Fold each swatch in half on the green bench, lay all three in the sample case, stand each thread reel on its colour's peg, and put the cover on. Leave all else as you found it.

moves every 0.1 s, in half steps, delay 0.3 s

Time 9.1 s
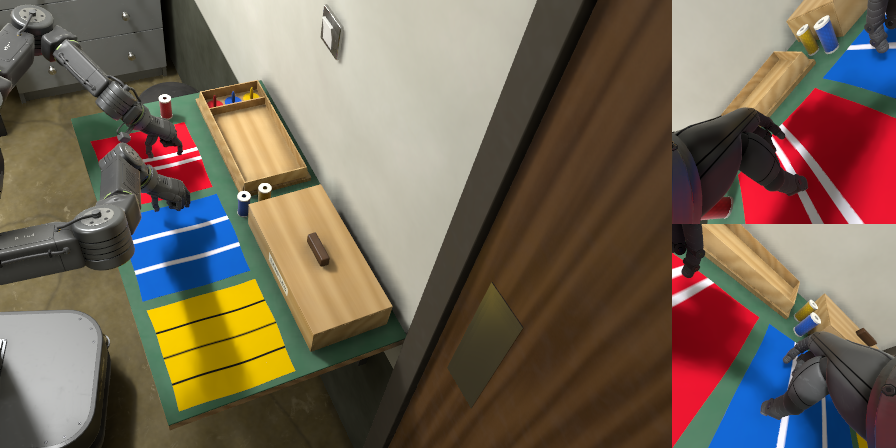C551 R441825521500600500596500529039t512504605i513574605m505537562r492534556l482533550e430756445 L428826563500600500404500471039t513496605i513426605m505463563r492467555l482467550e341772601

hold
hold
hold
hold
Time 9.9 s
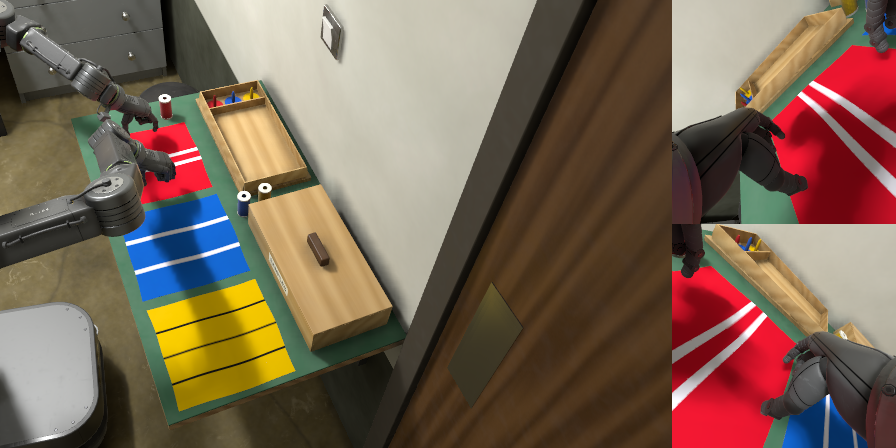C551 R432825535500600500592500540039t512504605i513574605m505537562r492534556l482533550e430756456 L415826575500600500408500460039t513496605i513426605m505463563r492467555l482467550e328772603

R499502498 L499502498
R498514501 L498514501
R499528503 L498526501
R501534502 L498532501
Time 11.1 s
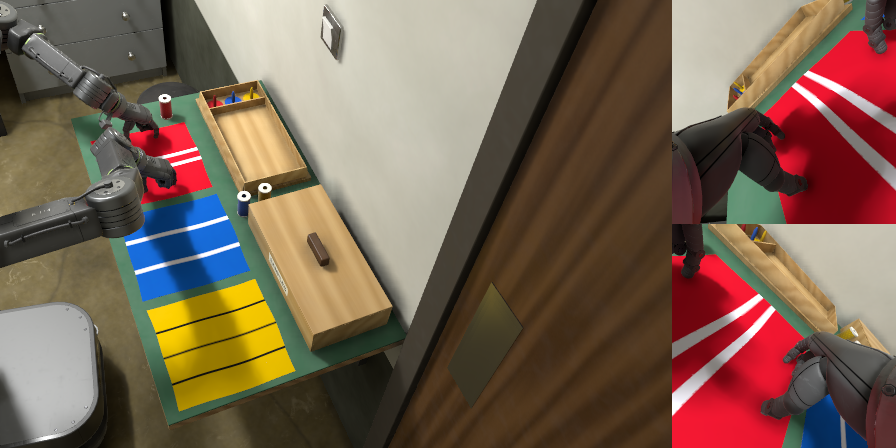C551 R432832536500600500592500540039t512504605i513574605m505537562r492534556l482533550e430761458 L415833576500600500408500460039t512496604i513426605m505463563r492467555l482467550e328774603

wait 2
R499502498
R499504498 L497504499
R499506498
L497506499
hold
Li499500500
Rt501501500
Ri499501501
Li500501501
Ri499499501 Lt501500500i500502500
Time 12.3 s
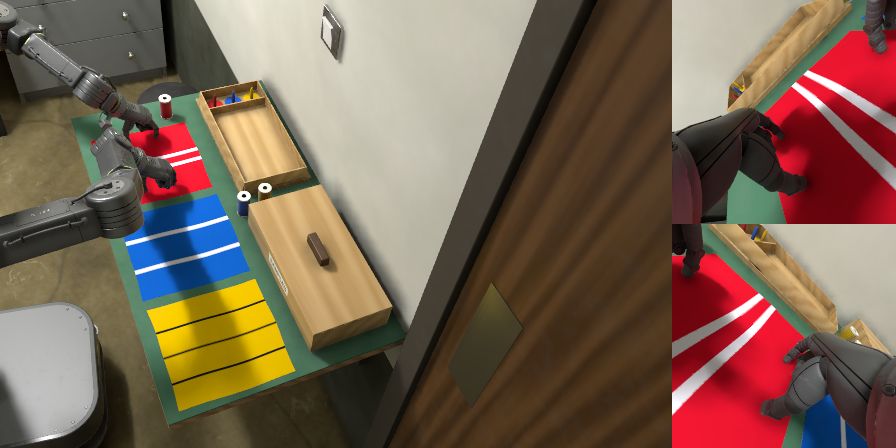C551 R432833536500600500592500540039t512504605i513574605m505537562r492534556l482533550e430761457 L415833576500600500408500460039t512495604i512425605m505463563r492467555l482467550e328774603

Rt500504500i500497500 Lt500496500i500505500
R502504499i500499499 Li500504500
Ri500498499 L499504498t500495500i500505500
Rt500505500i500496500
R499504498i500494500
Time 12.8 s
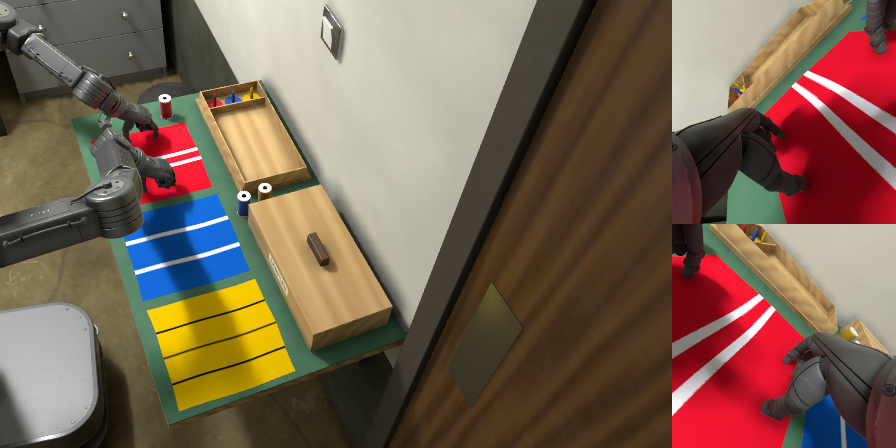C551 R432833536500600500592499540039t512504604i512574606m505537562r492534556l482533550e430761458 L415833576500600500408500460038t513495604i512426605m505463563r492467555l482467550e328774603

Rt501501500 Li500505500
R499506498 Li500506500
Ri500494500
Lt500499500
R498504496 Li501506500
L498506501
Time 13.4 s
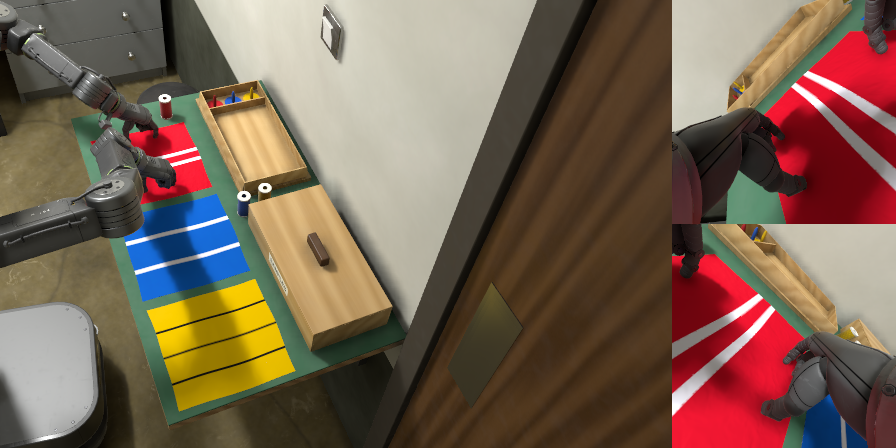C551 R433833536500600500592500540039t512503604i512572605m505537562r492534556l482533550e430761458 L415833576500600500408500460037t512495604i512427605m505463563r492467555l482467550e328774603

hold
Ri500494500 L497504499i500506500
Ri500498500
R497506499t501508500i501493500m500500499r500500499l500500499
Rt501517500i501484499m500500497r500500497l500500498 Lt500496500i500504500m500500499
Rt501525498i502477497 L497506499t501487500i502512499m500500498r500499499l500500499
R499504498i502477496m500500497l501500498 Lt501479499i502520498m500500497r500500497l500500498
Rt502524496i502482496m500500497r500500498l501501498 Lt502475498i503523497
R504506498t502521495i501489497r500500498 Lt502474496i502518496m500500497r500500498l501500498
Rt502516496i501491498m500500497r500500498l500500498 Lt502474495i501511496m500500497r500500498l501499498
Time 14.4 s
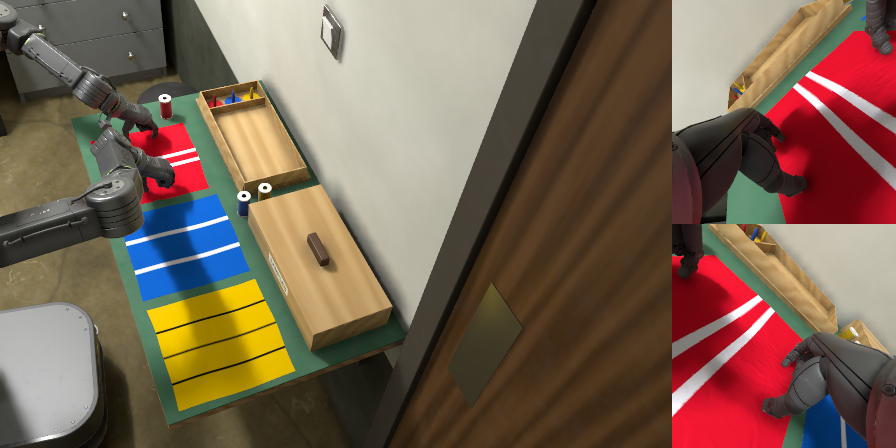C551 R432832536500600500592500540023t512510604i514556604m505537560r492534553l482533548e430761458 L415833576500600500408500460034t512495604i513433605m505463562r492466555l482467549e328774603

Rt501511497i501492498r500500498l500500498 L503504501t502475495i501507498r500500498
R502504499t501511497i501491497m500500497r500500498 Lt501480496i500506499m500500497r500500498l500500498
Rt501512496i502490496r500500498l500500498 Lt501488497i501506499r500500498l500500498
Rt501512496i502490496m500500498r500501498 L499502498t501490497i501508498m500500498r500500498
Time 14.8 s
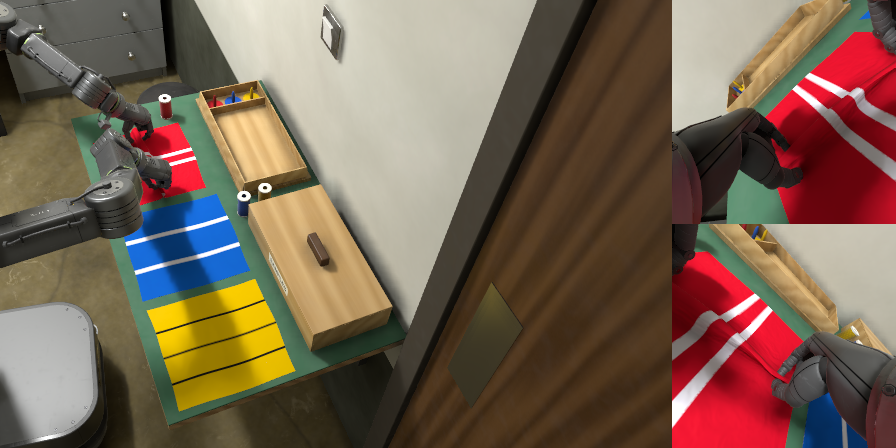C551 R432833536500600500592500540000t514531601i515545602m505537556r492534551l482534546e430761458 L414833576499600500408499460007t513479603i515455600m505463558r492466552l483467547e328774603

Rt501513496i502489496m500501498l500501498 Lt501489497i501509497m500500498r500499498l500499498
R499504498 L499504498t501488496i501510496m500500498
Rt501514495i501488494r500501499 Lt501487496i501511496m500499498
Rt501515495i501487494 L500506500t501486495i502512495r500499499l500499499
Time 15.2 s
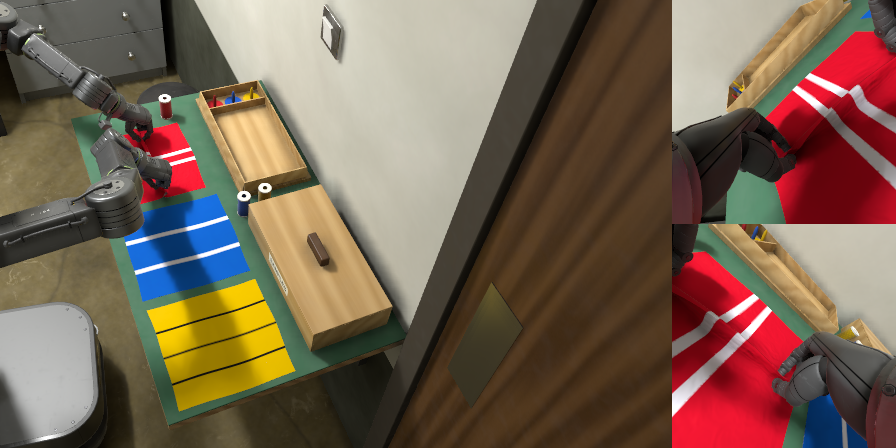C551 R432833536500600500592500540000t514531602i515544602m505537554r492534549l482534544e430761458 L415833576500600500408500460000t514469602i515456602m505463555r492467550l482467545e328774603

hold
Rr500501499 L500506500i502513494
Rt501515494i498487494 Lt501485494r499499499
hold
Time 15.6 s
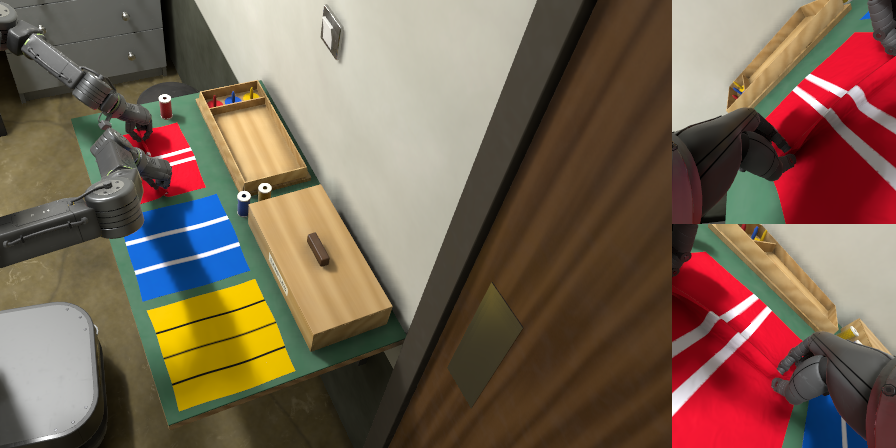C551 R432833536500600500592500540000t514532602i519543603m505538552r492535548l482535543e430761458 L415833576500600500408500460000t513468602i514457603m505462553r492465548l482465543e328774603

Ri499486493
Rt504516494
Ri503485493
Lt501485494
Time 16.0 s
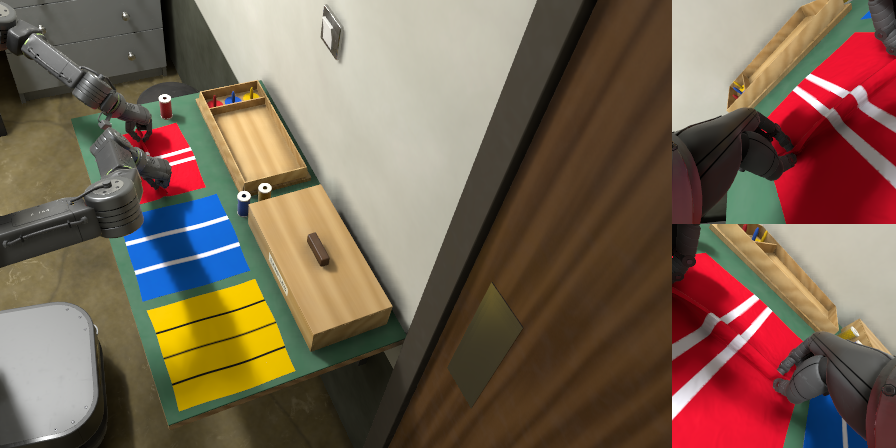C551 R432833536500600500592500540000t510532603i514543603m505538552r492536547l482535543e430761458 L415833576500600500408500460000t514468602i519458603m505462553r491464547l482465543e328774603

hold
hold
R502496495i503486493 L499496498t500486495i497511495
R502488495t504514495i502487494e504504490 L499486498t500488496i497509496
R500478496t504513496i502488495e506510489 L499478498
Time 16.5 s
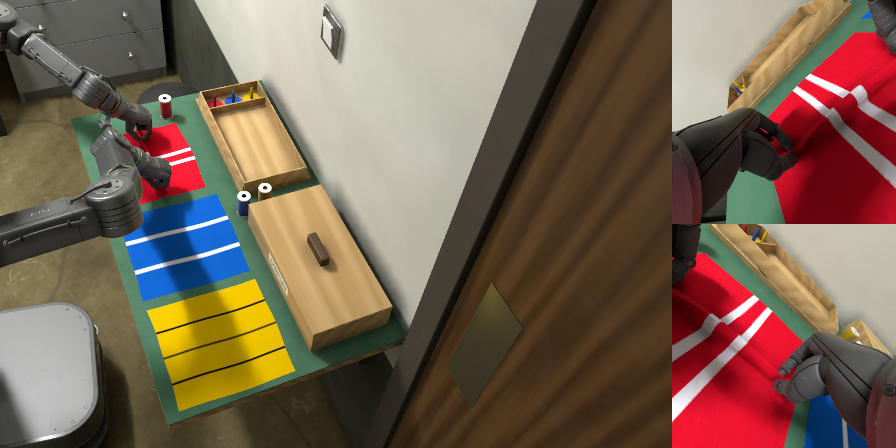C551 R432833536500600500592500540000t510532603i514543604m505538552r492536547l482535543e430761458 L415833576500600500408500460000t514468602i519458603m505462553r491464547l482465543e328774603

R498472496t503512496i501489495e504508490 L499472498500500500500i496507497
R497470497t502512496i499490496e505506491 L497470499t503490497i499509496e498488501
R497476497e504508490 L497474497
R499482498 L499480498
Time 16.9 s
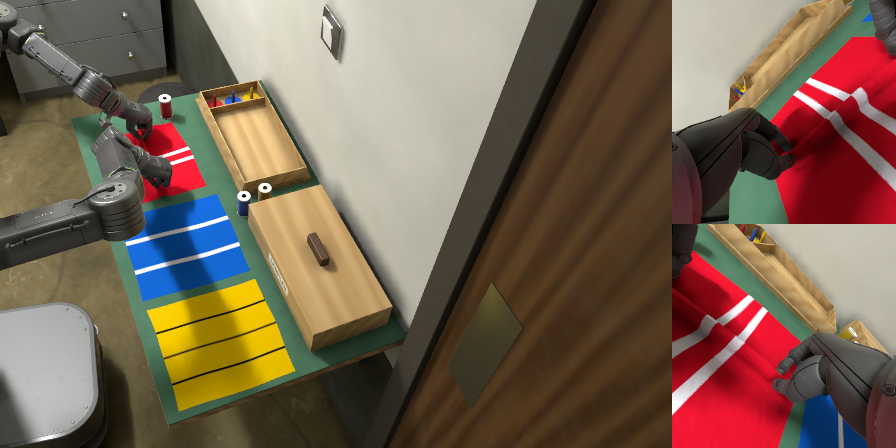C551 R433830536500600500592500540000t511532603i516543604m505538552r492536547l482535543e430762456 L415830576500600500408500460000t510467602i515457604m505462553r491464547l482465543e328773603

R499492498t503512496 Li502509496
hold
hold
Lt504491497
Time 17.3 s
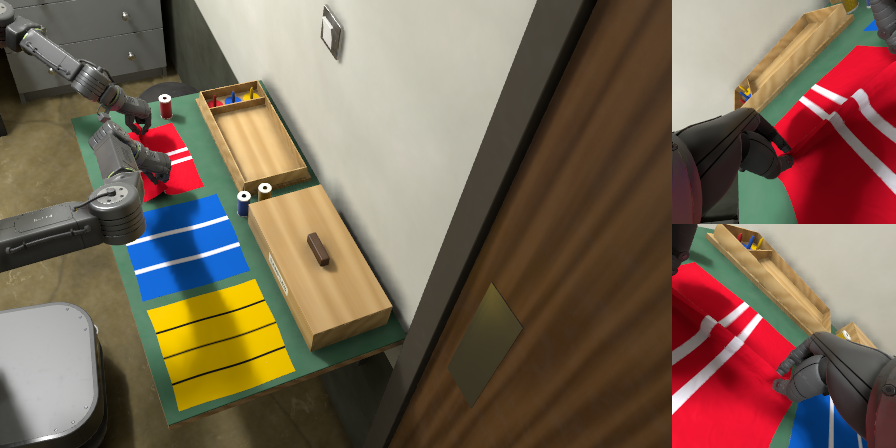C551 R433827536500600500592500540000t511532604i516543604m505538552r492536547l482535543e431763455 L415827576500600500408500460000t510467603i514457604m505462553r491464547l482465543e327772603

hold
R502486499 L502484499
R506462499502500499500e498472501 L504462500501500497500
R512430502503500497500e495440498 L510430504
R515400505502498495500e488410497 L515400505502500495500
R526384511502498495500e481402497 L525382509504500494500
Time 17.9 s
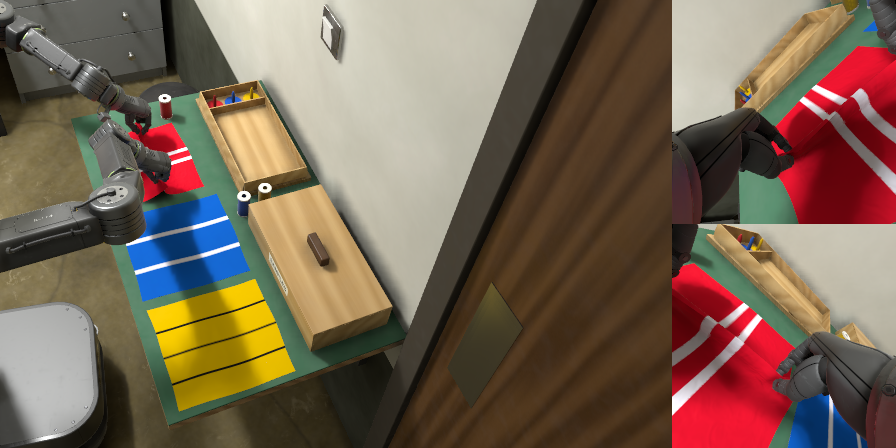C551 R433826536500600500592500540000t511532604i516543604m505538552r492536547l482535543e431761455 L415826576500600500408500460000t510467603i515457604m505462553r491464547l482465543e327772603

R537378517503500492500 L537378515503500492500
R556392524505500491500e487454501 L556394524505500491500
R572416532505500491500e494490507 L574416531505500491500
R587444537504500490500e500524515 L587444537504500490500
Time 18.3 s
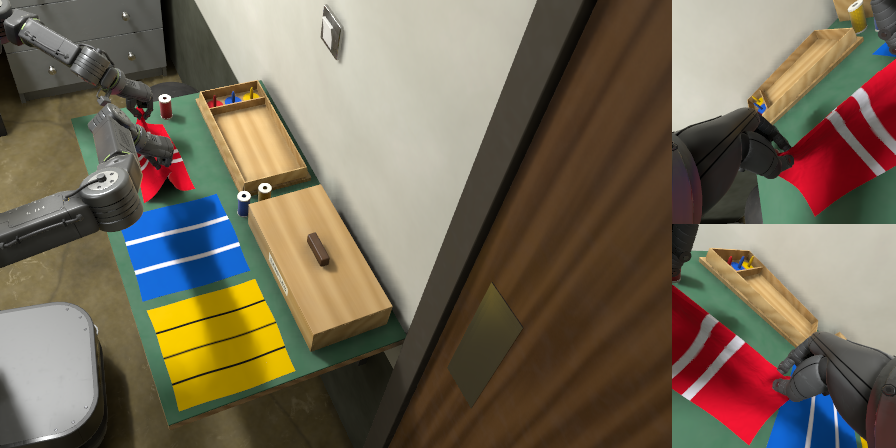C551 R436812537502600501591497541000t511532604i516543604m505538552r492536547l482535543e429749454 L418812577503600501408503460000t510467603i515457604m505462553r491464547l482465543e328770604

R593472541506500489500e498538527 L593470541504500490500
R577506533504500490500e500550526 L576504535504500490500
R547542519505500491500e504556520 L546540522505500491500
R510568502e512568502 L510566502
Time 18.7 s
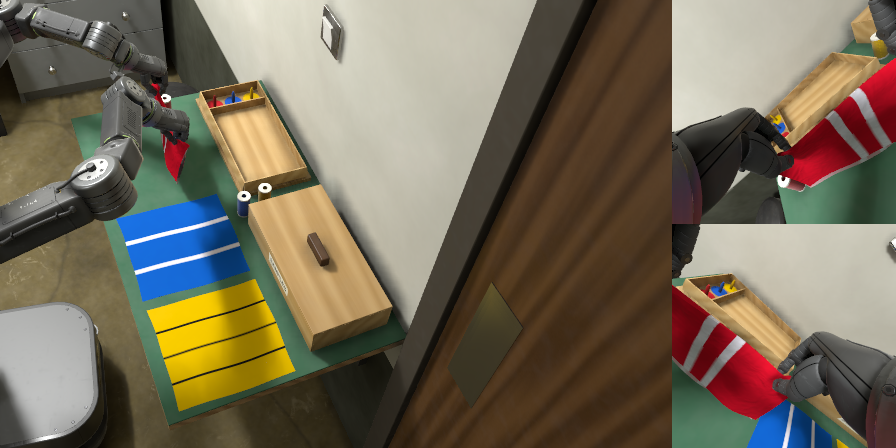C551 R447796542507600503591492541000t511532604i516543604m505538552r492536547l482535543e428745455 L430796583507600503409508460000t510467603i515457604m505462553r491464547l482465543e338769604

R479580487e515568494 L479578487
R458578477 L456578478503500497500
R443576472501500497500 L443576472
R435572469501500497500 L435572469501500497500
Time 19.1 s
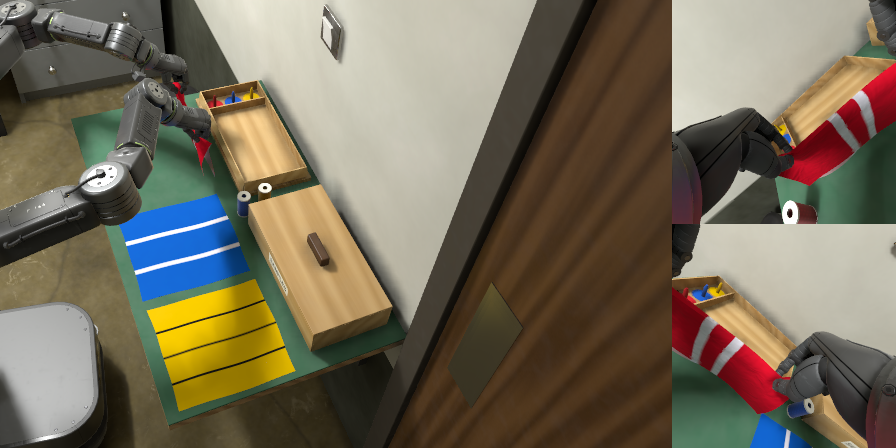C551 R457801547512599505591487540000t511532604i516543604m505538552r492536547l482535543e428754458 L440800587512599505409513460000t510467603i515457604m505462553r491464547l482465543e343772603

R429570467501500497500e505522491 L431570466501500497500
R429568465501500497500e502518499 L429568465
R428568463501500497500 L429568465501500497500
R434562467 L432562468
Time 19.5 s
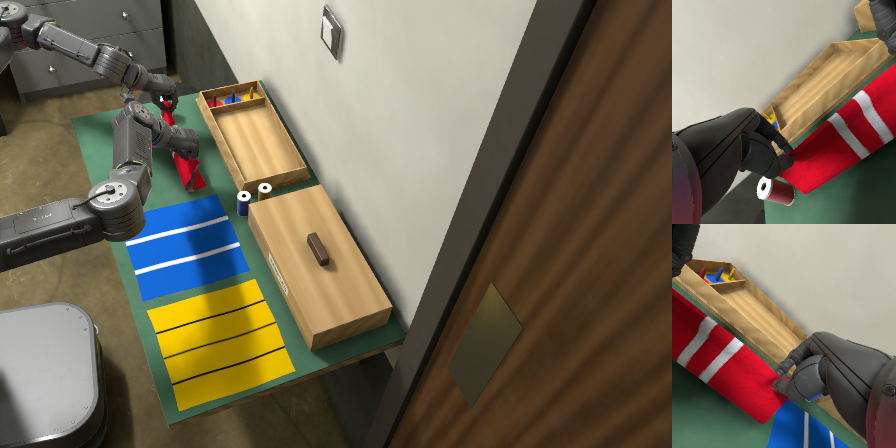C551 R448815542514599506590485540000t511532604i516543604m505538552r492536547l482535543e431762455 L430815583514599507409515460000t510467603i515457604m505462553r491464547l482465543e333774603

R442554470 L440554471499500498500
R458538479500500500500 L458538479
R477520486 L477520486
R491508493
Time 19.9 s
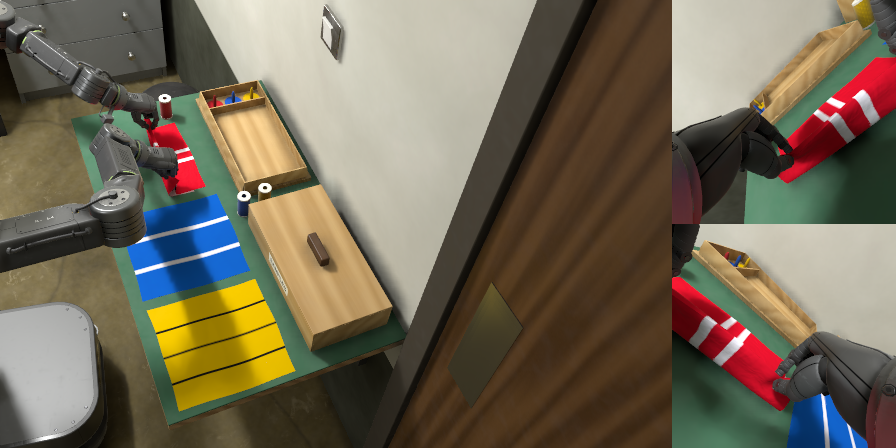C551 R437826538515599507590483540000t511532604i516543604m505538552r492536547l482535543e431765455 L419826578516599507410517460000t510467603i515457604m505462553r491464547l482465543e327773603

hold
hold
hold
Rt502508497i499493497m500500501 Lt503494498i500505498l500500501
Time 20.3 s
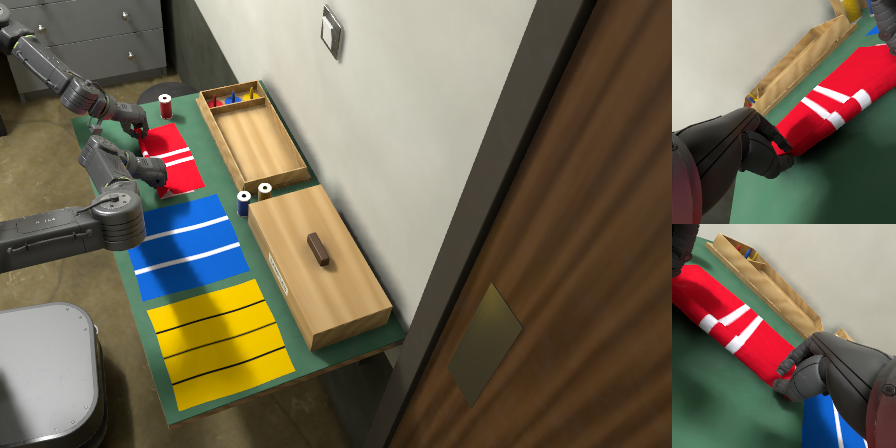C551 R432831535516599507590483540000t511532604i516543604m505538552r492536547l482535543e431768455 L414831576516598507410517460000t510467603i515457604m505462553r491464547l482465543e324773603

R497492499t502494500i498508501m500499504r500498502l501499502 L499494498t503508502i498491502m500501504r500500501l501501503
R496474495498500505500t501478501i496526502m500498507r500499504l500499504 L497478497499500507500t502523502i497474502m500502507r501501505l501502505
R498458490495502513500t502473501i498530501m500500505r500499505l500499504e503458492 L499464492497500512500t502528501i498470501m500501505r501502508l501502506e502496504
R519454464492502517500i498524500m500500504r500499504l500499503e509426470 L516456471494500516500i499477500m500500503e538508503
R545460437492502517500m500500504r500500502e512410447 L539460449492500517500m500499504l500500503
R571478411493500514500r500500502l500500501e519428416 L563476428494500516500
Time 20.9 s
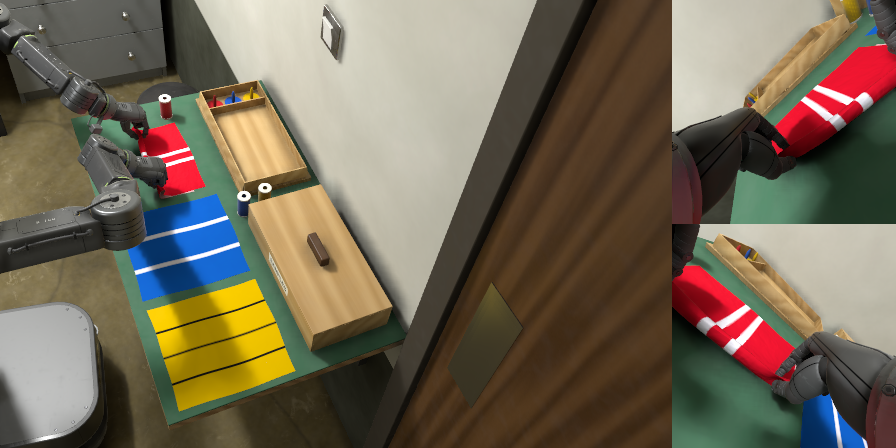C551 R432829535514599506590485540013t512521605i514557606m505536557r492535550l482534545e431765455 L414829576514599506410515460014t512480605i513442606m505464558r492465550l482467546e324772603

R585492399496500510500l500500501e522458397 L576492413495500513500
R589502397497500508500r500500502l500500501 L580502412m500500501e634536478
R582506402497500508500l500500501 L576504418498500505500e625512473
R566506420l500500501 L561504435500500504500e604492473
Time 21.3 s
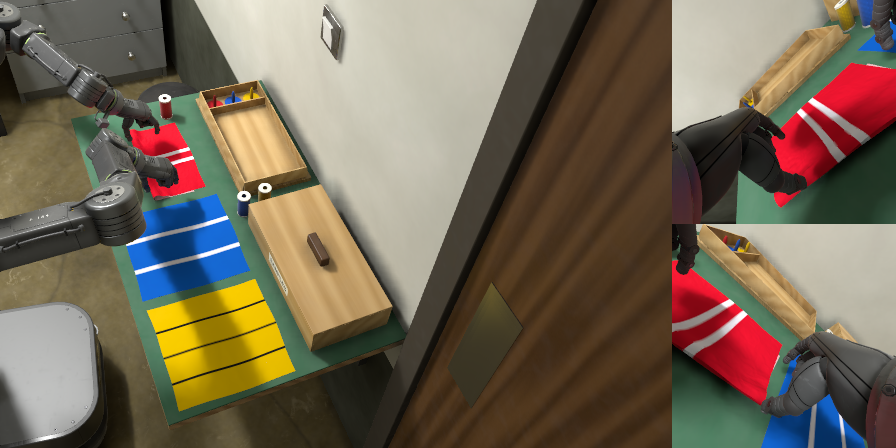C551 R439823524505600502591495540038t513504605i512574606m505536562r492534553l482533548e434753442 L421823567504600502409505460039t513496604i513426606m505463562r492466555l482467550e340778602

R549504440r500499501l501500502 L544502451499500503500e576484479
R528500464498500501500 L524500470e546486485
L510500487
hold
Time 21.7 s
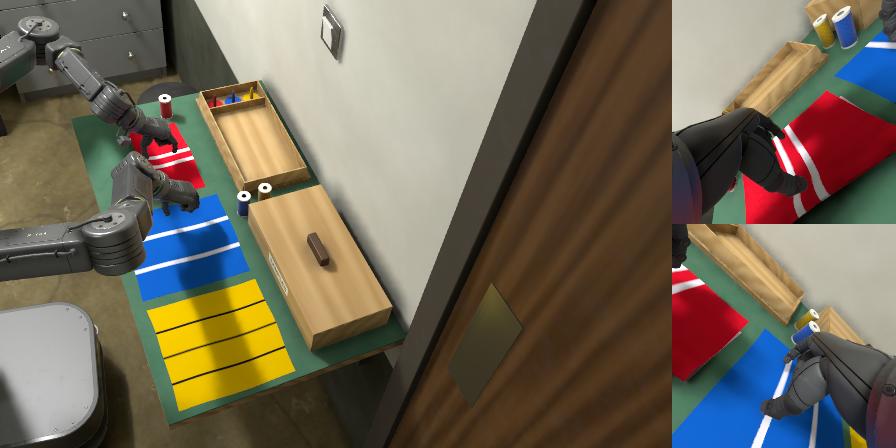C551 R453824508501600501592499540039t513504605i512574606m505536562r492534555l482533549e436752427 L433824554500600501409500459039t513496604i513426606m505463563r492466555l482467550e359778598

L499500498500500500500
hold
L499498498
B500496500
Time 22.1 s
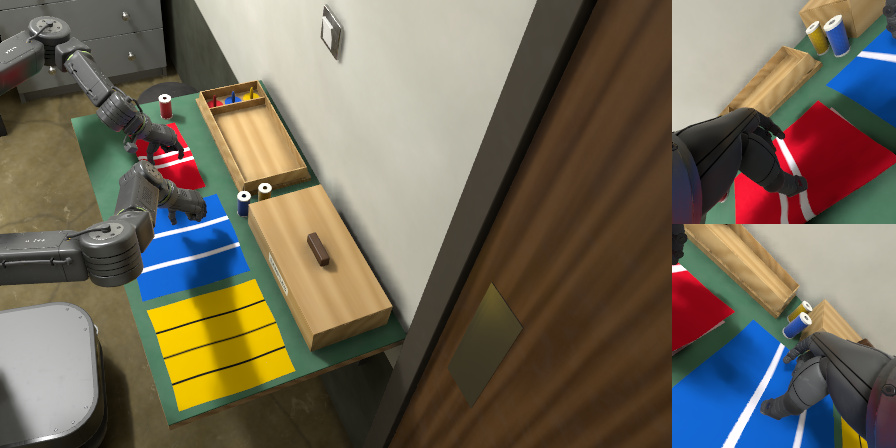C551 R455824505500600500591500540039t513504605i512574606m505536562r492533555l482533550e436752425 L435825551500600500409500459039t513496604i513426606m505463563r492466555l482467550e361777597

B499485500
B498469500
B497455500
B496447499
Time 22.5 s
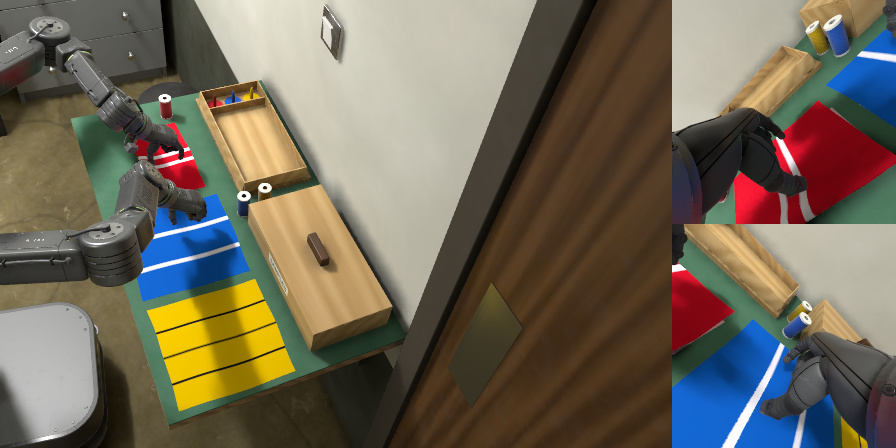C551 R455824505500600500592500540039t513504605i512574606m505536562r492533555l482533550e436752424 L435825551500600500409500459039t513496604i513426606m505463563r492466555l482467550e361777596

B495446499
B496451499
B497462500
R498500505 B498476500
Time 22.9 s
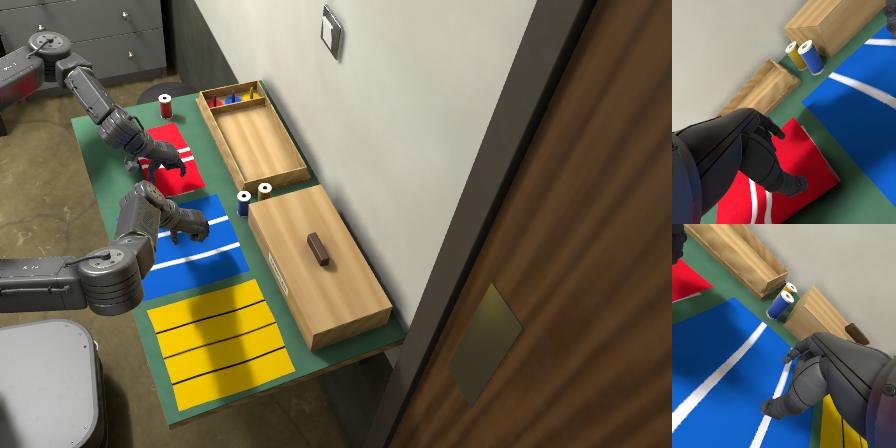C551 R459824487500600500592500540039t513504605i512574606m505536562r492533555l482533550e439752407 L439825533500600501409500460039t513496604i513426606m505463563r492466555l482467550e366777579

hold
hold
hold
hold
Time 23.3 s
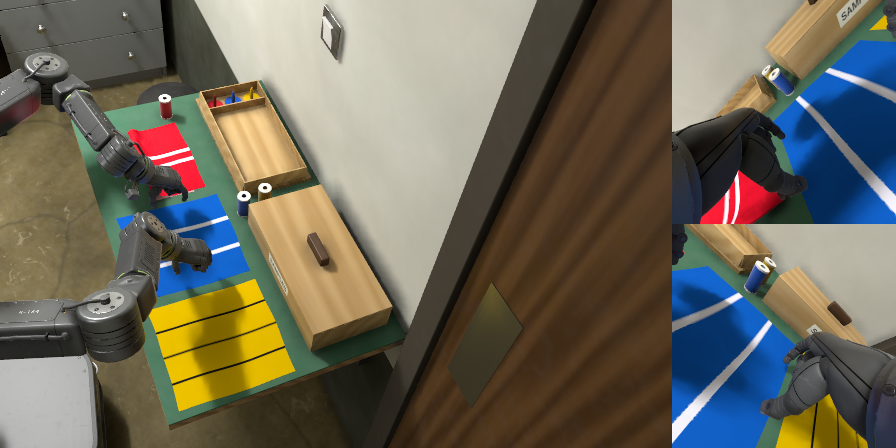C551 R462824469500600500592500540039t513504605i512574606m505536562r492533555l482533550e442752390 L442824515500600501409500460039t513496604i513426606m505463563r492466555l482467550e368777562

hold
hold
hold
hold
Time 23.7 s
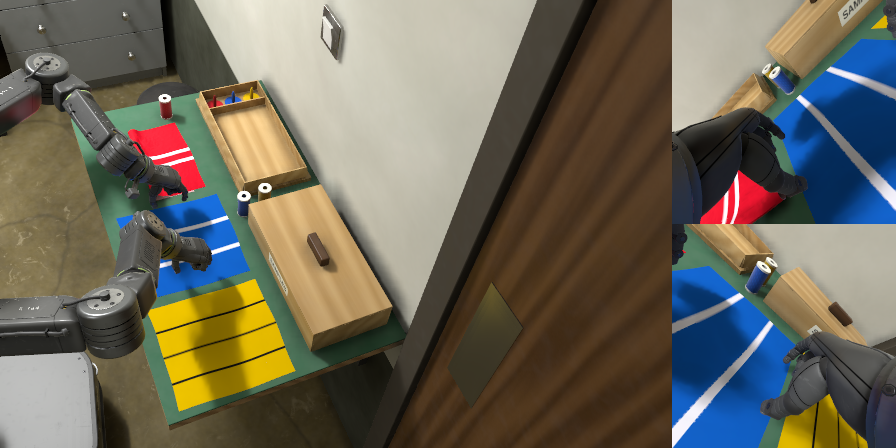C551 R462824471500600500592500540039t513504605i512574606m505536562r492533555l483533550e442752390 L442825517500600500409500460039t513496604i513426606m505463563r492466555l482467550e368777563

hold
R499510498 L499510498
R502524495 L500524496
R502534495 L502536495
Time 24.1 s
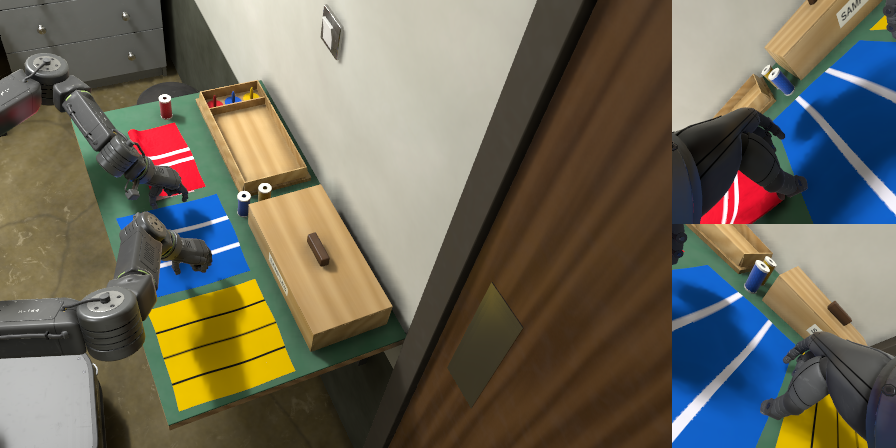C551 R462824471500600500592500540039t513504605i512574606m505536562r492533555l483533550e442752390 L442825517500600500409500460039t513496604i513426606m505463563r492466555l482467550e368777562

R503534497 L502538495
R501524497 L501534497499500498500
R499510498 L499526498
L497518499
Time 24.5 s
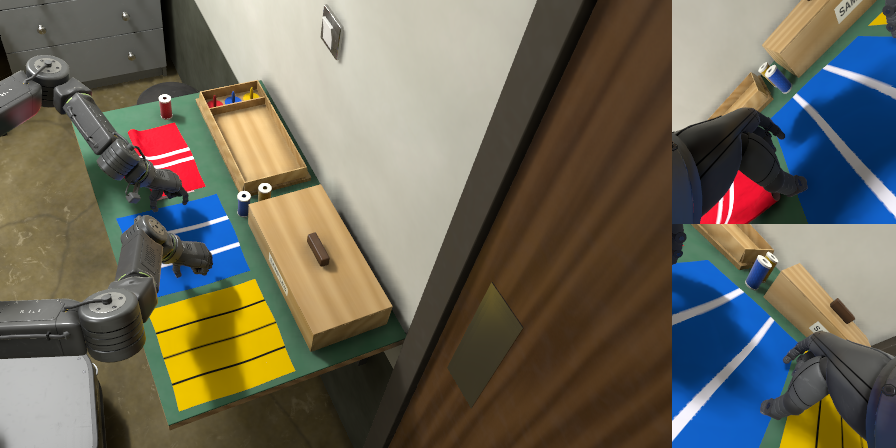C551 R462828470500600500592500540039t513504605i512574606m505536562r492533555l483533550e443754390 L442828516500600500408500460039t513496604i513426606m505463563r492466555l482467550e369779562

R499498498 L497512499500500500500
R499502498 L497510499
L497506499
hold
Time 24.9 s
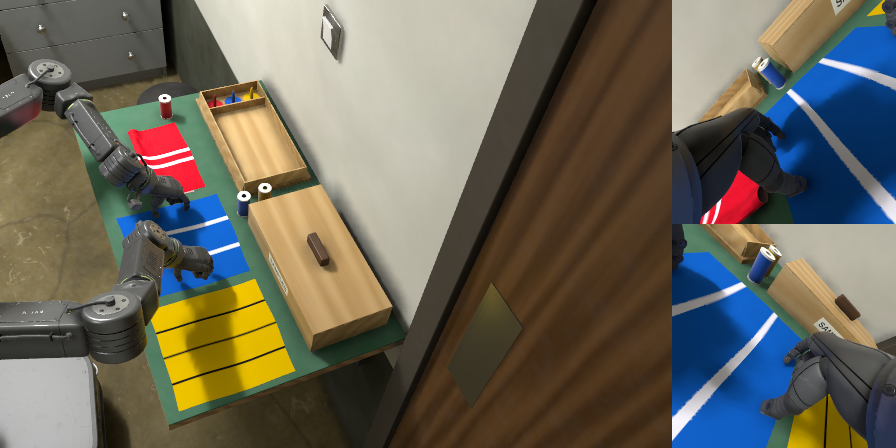C551 R463831470500600500592500540039t513504605i512574606m505536562r492533555l483533550e443756391 L443833516501600500408501460039t512496604i513425605m505463563r492466555l482467550e369781562

hold
hold
R499500498 Lt501500501
R499504498
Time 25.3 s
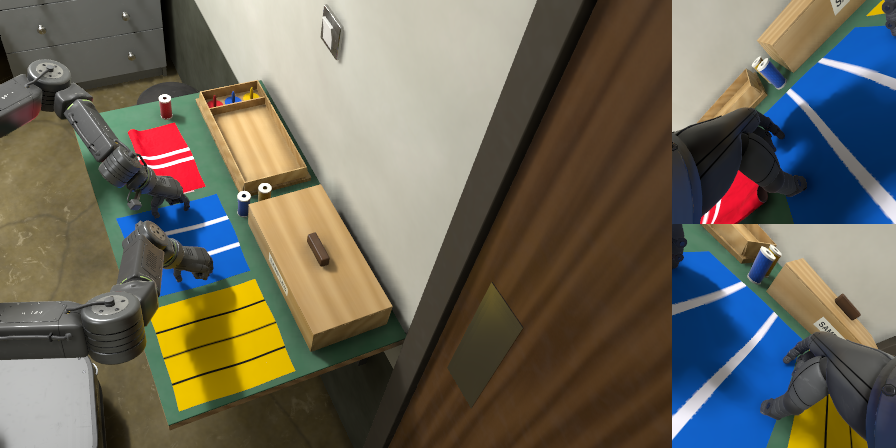C551 R463831470500600500592500540039t513504605i512574606m505536562r492533555l483533550e443756391 L443833516500600500408500460039t512496604i512425605m505463563r492466555l482467550e369781562

R499506498 Lt501501501
R500508500
R500508500 Lt501502500
Lt500496500i500505500m500500499
Lt501489500i501512500m500500497r500500498l500500498
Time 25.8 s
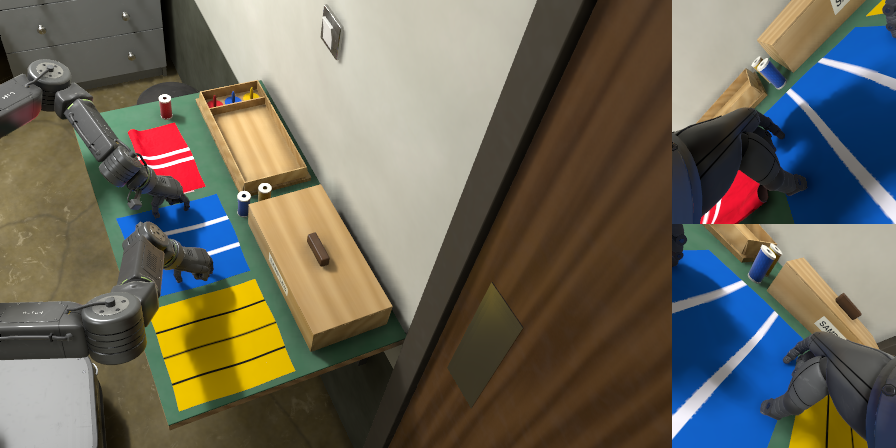C551 R463832470500600500592500540039t513504605i512574606m505536562r492533555l483533550e443757391 L443833516500600500408500460039t512495605i513425605m505463563r492466555l482467550e369781562

Lt501482499i501519499
Lt501485499i501515499m500500497r500500497l501500498
Lt501489499i501509499m500500497l501500498
Ri501500500 Lt501490499r500500498
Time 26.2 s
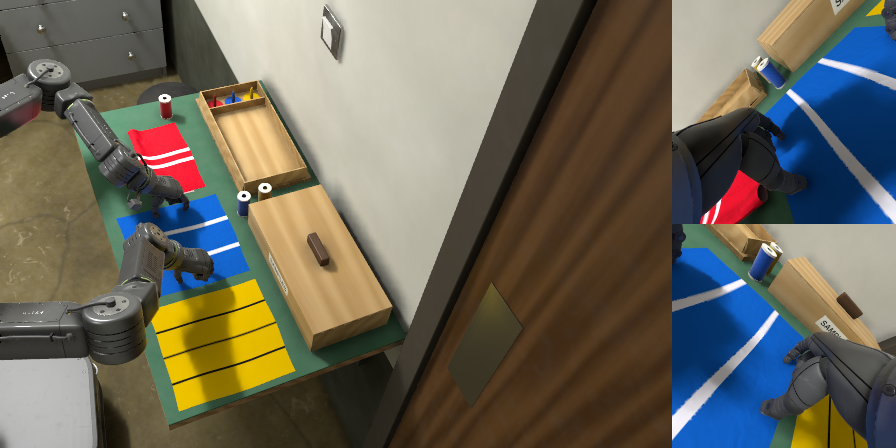C551 R463832470500600500592500540039t513504605i512574606m505536562r492533555l482533550e443757391 L443833516500600500408500460036t512495605i513428605m505463561r492466554l482467549e369781562

Lt501492499m500500497r500500498l500500498
R497504499 Li500500501l500500498
Lt500493500i499499501m500500499r499499499l500499499
R497506499 Lm500500501r499499500
Rt500499500 Lm500500503r500499501l500500501
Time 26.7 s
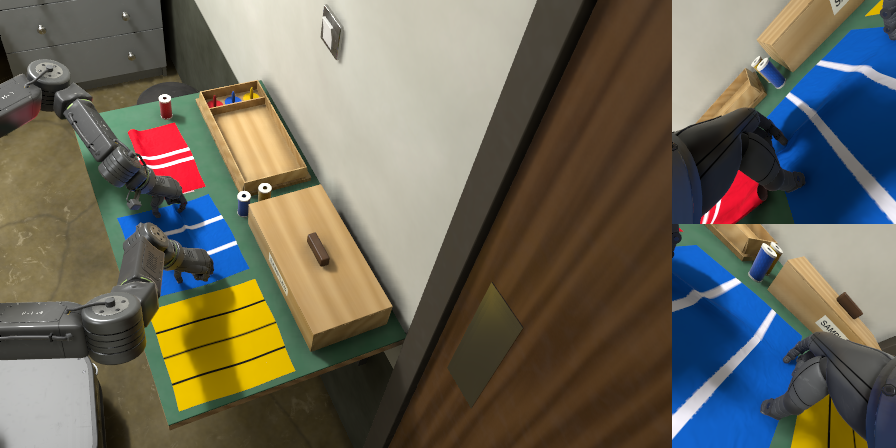C551 R463833470500600500592500540038t513504605i513575605m505536562r492533555l483533550e443757391 L442833516500600500408500460028t512491604i513438605m505463557r492466551l483467546e369781561

Lr500500502l500501502
R500506500 Lm500500503r500500502
Ri500499500 Lr500500502l500500502
Rt500498500 Lm500500502
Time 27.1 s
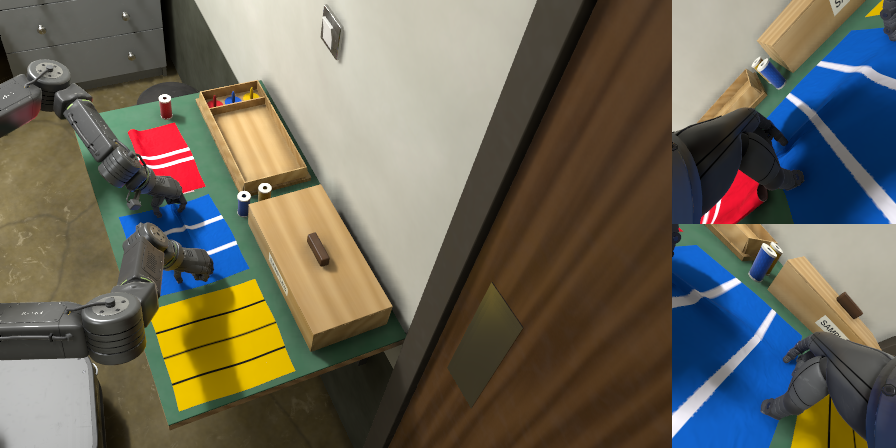C551 R463833470500600500592500540038t513505604i513575605m505536562r492533555l482533550e443757391 L442833516500600500408500460025t512489604i513439605m505463557r492466551l482466546e369781561

Lr500500501
Lr500500501
Rt500502500i500497500 Lt500494500i500501500m500500501
Rt500504500i500495500 Lt501488499i501506499m500500499
L501506502t502480497i502514497m500500498r500500498l500500498
Rt500505500i500495500 Lt502475495i502519495m500500497
Ri500494500 L501504502t502474494m500500497r500500498
Rt500505500 Lt502478494i501510496r500500498l501499498
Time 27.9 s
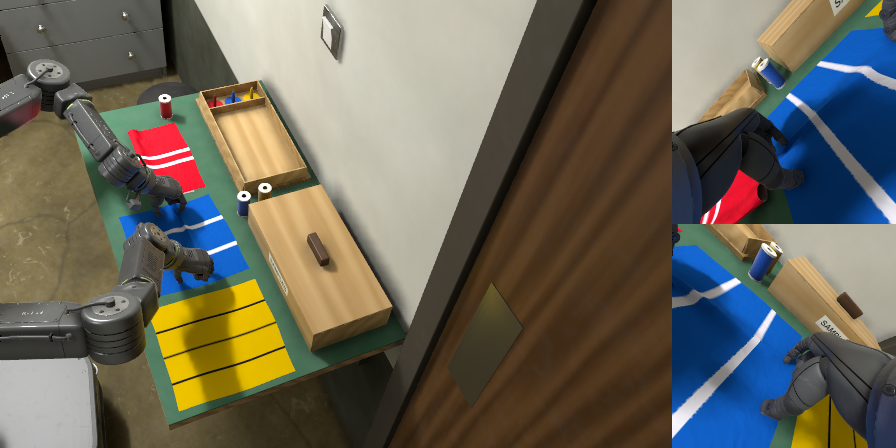C551 R463833470500600500592500540038t513504604i513574605m505536562r492533555l483533550e443757391 L442833516500600500408500460024t512488605i513440605m505463560r492466554l482467549e369781561

Rt500501500 L500502500t501487496i501507498m500500497r500500498
Ri500494500 Lr500500498l501499498
L499504498t501488496i501508497m500500498r500500498l500500498
Lt501487496i501509497m500500498r500500498
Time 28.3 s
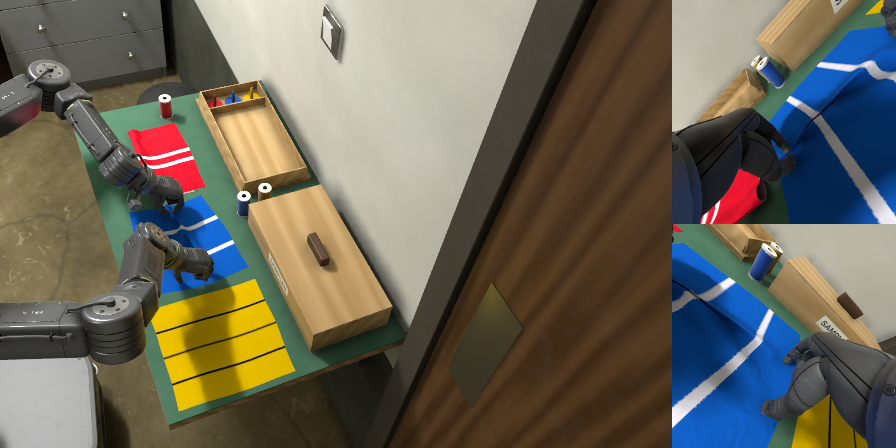C551 R463833470500600500592500540038t512504604i512572605m505536562r492533555l483533550e443757391 L443833516500600500408500460000t513469601i514455601m505463557r492466552l482466546e369781561

Li502510496r500499498l500500498
Ri501494500 Lt502486495i502511496m500499498
L498506501i502512496l500499499
Lt502485494r499499499
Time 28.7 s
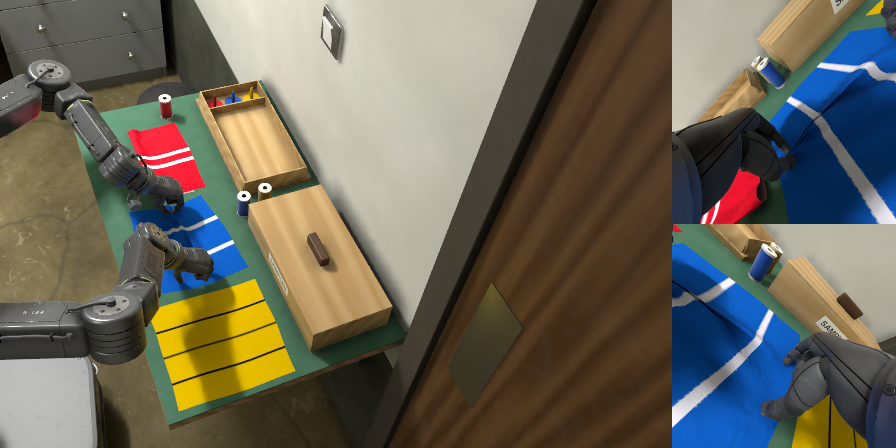C551 R463833470500600500592500540037t512503604i512571605m505536562r492533555l482533550e443757391 L443833516500600500408500460000t513468602i514455602m505463555r492466549l482466544e369781561

Li502512495
R497506497i500498500 L497506499t502484494
Rt501510500i501492500l500500499 Li503512495
Rt501518499i502483498m500500498r500500498l500500498
Rt501524498i502477497m500500497 Lt501483493i501513494
Rt501524497i502478496r500500497l500500498 L499504498t500485494i494510495
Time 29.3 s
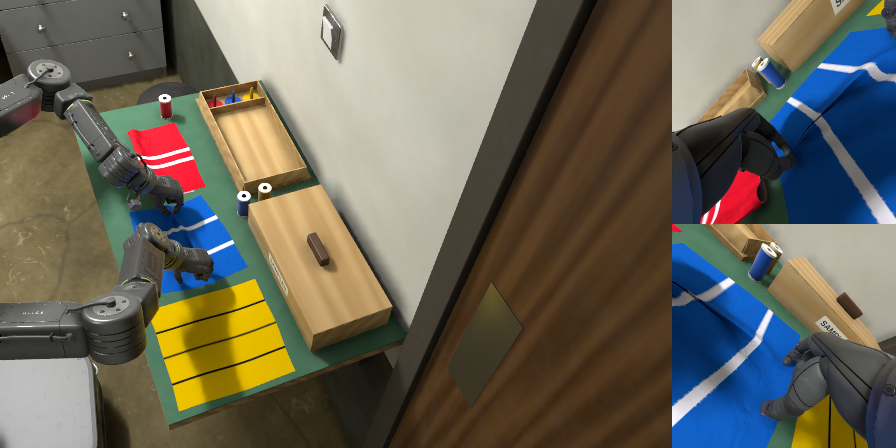C551 R463833470500600500592499540037t513504604i512571605m505536562r492533555l482533550e443757391 L443833516501600500408501460000t513469603i514456603m505462553r491464547l482465543e369781562

Rt502525496i502485496m500500497l500500498
Rt502523495i501490497m500500497r500500498 Li500513494
Rt502519495i501492498r500500498l501500498
Rt501513497i501494499m500500497r500500498 Lt507486495
